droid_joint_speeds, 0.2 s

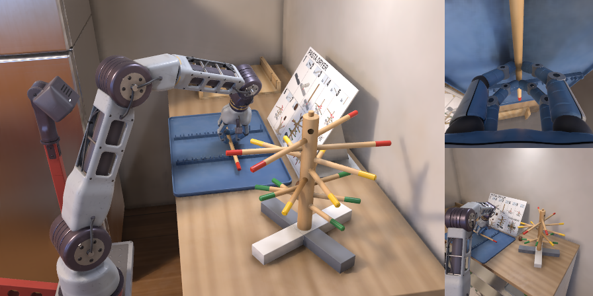R joints -28 20 90 28 67 -160, 744 367 36, -14 42 -90, -99 -1 15, 6, tips 19 -11 146, 18 11 146, -18 5 145, -18 -5 146. Torso joints 69. Camera 568 -958 722, 10 87 -48, 99 -13 -4

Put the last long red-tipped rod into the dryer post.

[0.00, -0.06, -0.22, -0.05, 0.25, 0.14, 1.00, 0.000, 0.000, 0.000, 0.000, 0.000, 0.000, 0.000, 0.000, 0.000, 0.000, 0.000, 0.000, 0.000]
